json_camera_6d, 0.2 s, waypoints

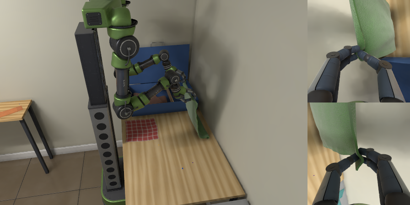R 258 -30 1417, 82 29 49, 51 -77 -38, 0, tips 0 -5 142, 12 6 145, -12 7 144. L 220 -164 1602, 80 61 2, -46 58 67, 0, tips 0 6 142, 12 -5 144, -12 -8 145. Base. Camera 1963, -1 -81 -59
{"right": {"position": [0.258, -0.030, 1.417], "rotation": [-0.264, -0.564, 0.782, 0.507, -0.771, -0.385], "gripper": 0.000, "thumb": [0.000, -0.005, 0.142], "index": [0.012, 0.006, 0.145], "middle": [-0.012, 0.007, 0.144]}, "left": {"position": [0.220, -0.164, 1.602], "rotation": [-0.390, 0.542, -0.744, -0.464, 0.583, 0.667], "gripper": 0.000, "thumb": [0.000, 0.006, 0.142], "index": [0.012, -0.005, 0.144], "middle": [-0.012, -0.008, 0.145]}, "base": [0.000, 0.000, 0.000]}

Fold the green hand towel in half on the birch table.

{"right": {"position": [0.236, -0.013, 1.425], "rotation": [-0.264, -0.564, 0.782, 0.528, -0.763, -0.372], "gripper": 0.000, "thumb": [0.000, 0.012, 0.132], "index": [0.012, -0.008, 0.138], "middle": [-0.012, -0.007, 0.137]}, "left": {"position": [0.199, -0.146, 1.610], "rotation": [-0.390, 0.545, -0.742, -0.492, 0.558, 0.669], "gripper": 0.000, "thumb": [0.000, -0.013, 0.132], "index": [0.012, 0.008, 0.137], "middle": [-0.012, 0.008, 0.137]}, "base": [0.000, 0.000, 0.000]}
